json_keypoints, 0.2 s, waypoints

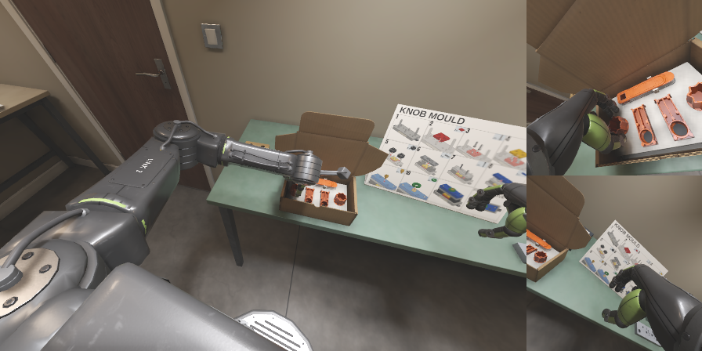R 465 -298 1060, 18 3 -98, 97 14 19, 42, tips 15 18 125, 24 75 126, 7 75 126, -10 41 66, -21 39 59. L 528 97 890, -1 2 -100, -93 -37 0, 42, tips 15 -18 124, 24 -75 125, 6 -75 125, -10 -40 63, -22 -40 56. Base. Head 24 48. Camera 95 30 1422, 61 27 -74, 41 -91 0
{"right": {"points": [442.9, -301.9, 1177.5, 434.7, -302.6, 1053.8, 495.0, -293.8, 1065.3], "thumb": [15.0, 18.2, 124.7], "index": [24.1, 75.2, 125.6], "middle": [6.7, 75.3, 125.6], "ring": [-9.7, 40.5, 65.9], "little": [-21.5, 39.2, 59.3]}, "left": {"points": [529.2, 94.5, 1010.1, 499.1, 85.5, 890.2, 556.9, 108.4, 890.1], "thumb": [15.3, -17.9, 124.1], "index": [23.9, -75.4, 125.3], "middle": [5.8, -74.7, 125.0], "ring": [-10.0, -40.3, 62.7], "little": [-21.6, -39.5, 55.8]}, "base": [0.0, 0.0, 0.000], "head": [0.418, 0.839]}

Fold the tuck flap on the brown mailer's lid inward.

{"right": {"points": [452.9, -281.7, 1192.2, 448.2, -281.9, 1069.2, 501.6, -274.1, 1079.3], "thumb": [15.0, 22.2, 124.7], "index": [24.1, 71.2, 125.6], "middle": [6.7, 71.3, 125.6], "ring": [-9.7, 40.5, 66.0], "little": [-21.2, 38.8, 59.0]}, "left": {"points": [529.6, 94.1, 1033.2, 501.7, 86.4, 913.5, 553.0, 106.2, 912.9], "thumb": [15.3, -23.9, 124.0], "index": [23.9, -70.4, 125.3], "middle": [6.8, -70.7, 125.0], "ring": [-10.0, -40.3, 65.7], "little": [-21.6, -39.5, 59.8]}, "head": [0.417, 0.839]}
